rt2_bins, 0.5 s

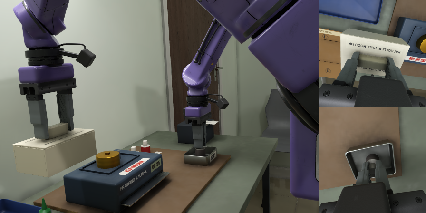R 456 -322 865, 0 0 -100, 0 -100 0, 14. L 558 151 1023, 0 0 -100, 3 -100 0, 55. Base. Camera 77 563 1154, 50 -85 -17, -87 -49 -7

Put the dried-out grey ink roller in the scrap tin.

0 128 128 128 128 129 128 148 128 128 128 128 128 128 133 128 128 128
